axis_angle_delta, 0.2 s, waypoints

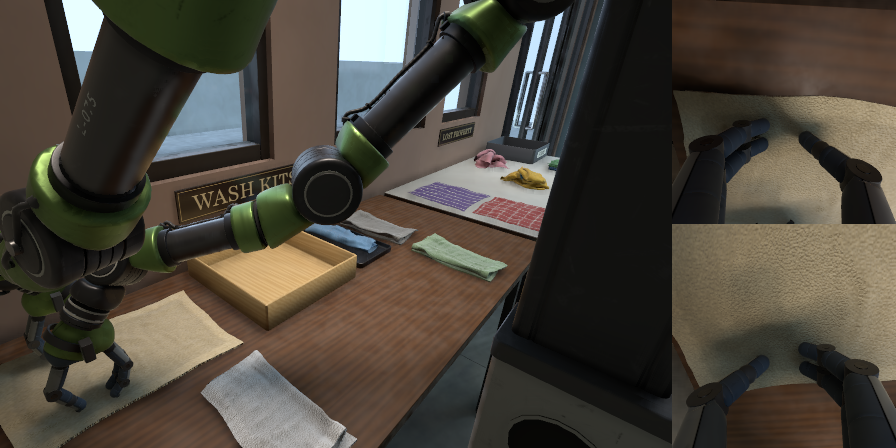R 476 269 23, 0 1 -100, -6 -100 -1, 31, tips 0 -25 146, 12 24 147, -12 24 146. L 640 258 22, 0 0 -100, -7 -100 0, 32, tips 0 25 145, 12 -24 146, -12 -24 146. Base. Camera -102 370 546, 58 -71 -41, -76 -64 4

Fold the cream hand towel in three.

right gripper: 3.1; thumb: 0.0 -0.1 0.0; index: 0.0 0.0 0.0; middle: 0.0 0.1 0.0
left position: 0.0 0.1 0.1; gripper: 3.1; thumb: 0.0 0.0 0.0; index: 0.0 0.0 0.0; middle: 0.0 0.0 0.0
base: 0.0 0.0 0.0
